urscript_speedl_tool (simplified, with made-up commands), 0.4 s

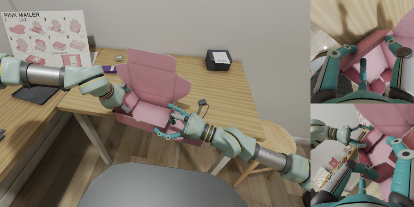R 29 447 343, -88 3 48, 11 98 14, 90, tips 0 27 100, 64 31 147, -52 31 147. L -138 483 429, 16 89 42, 28 -45 85, 62, tips 0 68 150, 20 -12 147, -24 -10 146. Base. Head 8 48. Camera 1337, 0 74 67, 100 0 0

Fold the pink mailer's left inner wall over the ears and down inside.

right: speedl(in_tool([0.001, 0.001, 0.000, 0.00, 0.00, 0.00]), a=5)
right: rq_move(87)
right: set_thumb([0.000, 0.000, 0.000])
right: set_index([0.000, 0.000, 0.000])
right: set_middle([0.000, 0.000, 0.000])
left: speedl(in_tool([0.005, 0.006, -0.012, -0.19, 0.00, 0.07]), a=5)
left: rq_move(147)
left: set_thumb([0.000, 0.025, -0.016])
left: set_index([0.000, 0.000, 0.000])
left: set_middle([0.000, -0.002, -0.002])
set_base([0.000, 0.000, 0.000])
set_head([0.00, 0.00])
